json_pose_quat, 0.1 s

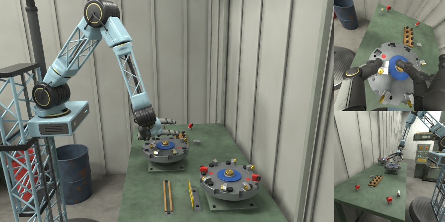R 563 -27 1027, 7 74 -67, 96 13 25, 36, tips 0 -31 175, 30 124 156, 0 28 178, -30 123 158. Base. Camera 631 -1371 1595, 0 95 -31, 100 -1 -3
{"arm": {"position": [0.563, -0.027, 1.027], "rotation": [0.219, -0.561, -0.720, -0.345], "gripper": 0.036, "thumb": [0.000, -0.031, 0.175], "index": [0.030, 0.124, 0.156], "middle": [0.000, 0.028, 0.178], "ring": [-0.030, 0.123, 0.158]}, "base": [0.000, 0.000, 0.000]}

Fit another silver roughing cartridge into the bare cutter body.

{"arm": {"position": [0.562, -0.026, 1.020], "rotation": [0.207, -0.567, -0.719, -0.344], "gripper": 0.033, "thumb": [0.000, -0.030, 0.175], "middle": [0.000, 0.025, 0.177], "ring": [-0.030, 0.124, 0.157]}}
